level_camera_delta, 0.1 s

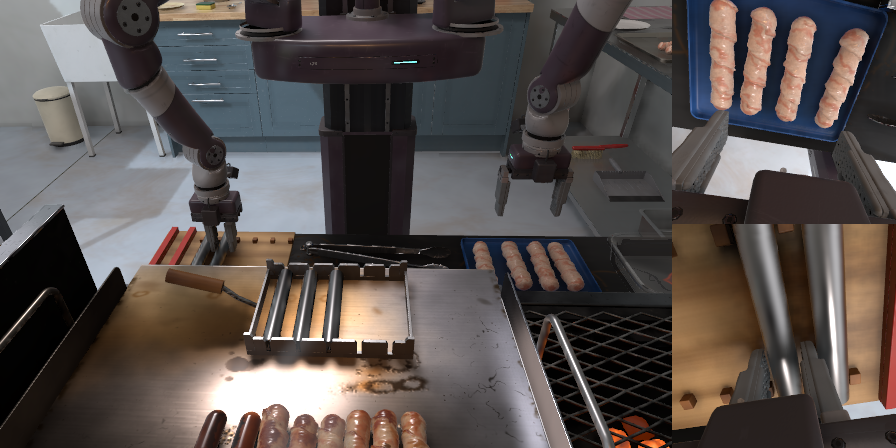R -265 601 840, 0 100 1, -100 0 7, 30. L 350 489 775, 0 100 0, -100 0 6, 94. Base. Camera 625, -2 55 83, 100 3 0

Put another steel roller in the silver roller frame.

R500500500500500500470 L500500500 B500500500
